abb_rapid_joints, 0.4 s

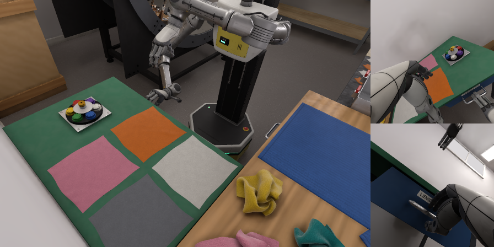R joints 22 39 -65 87 -79 -65 126, 636 -176 729, 91 -1 -42, 42 -1 91, 34, tips 14 26 134, 25 76 135, 7 76 135, -11 43 71. L joints 104 33 -69 85 -109 89 -106, 623 -72 1075, 0 0 -100, -100 0 0, 104, tips 9 10 133, 25 -112 135, 7 -113 135, -11 -113 131. Torso joints 627. Base. Camera 1260 582 1593, -55 -43 -71, -65 75 6
T_ROB_R: MoveAbsJ [21.7,38.8,-64.7,87.2,-79.1,-64.7,125.9], vmax, fine, tool0;
T_ROB_R: g_MoveTo 34.0;
T_ROB_R: Set_thumb [14.5,25.7,134.0];
T_ROB_R: Set_index [25.2,75.6,135.2];
T_ROB_R: Set_middle [6.7,76.1,135.1];
T_ROB_R: Set_ring [-10.7,43.4,71.4];
T_ROB_L: MoveAbsJ [104.2,32.7,-69.1,85.0,-108.7,88.7,-106.1], vmax, fine, tool0;
T_ROB_L: g_MoveTo 103.7;
T_ROB_L: Set_thumb [8.8,9.9,133.1];
T_ROB_L: Set_index [24.9,-112.5,134.8];
T_ROB_L: Set_middle [6.5,-112.6,135.3];
T_ROB_L: Set_ring [-11.4,-113.2,131.3];
Set_torso [627.0];
Set_base [0.0,0.0,0.0];

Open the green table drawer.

T_ROB_R: g_MoveTo 20.5;
T_ROB_R: Set_thumb [15.9,32.2,134.0];
T_ROB_R: Set_index [25.2,68.7,135.2];
T_ROB_R: Set_middle [6.7,67.7,135.1];
T_ROB_R: Set_ring [-10.6,43.4,71.5];
Set_base [-0.1,0.0,0.0];
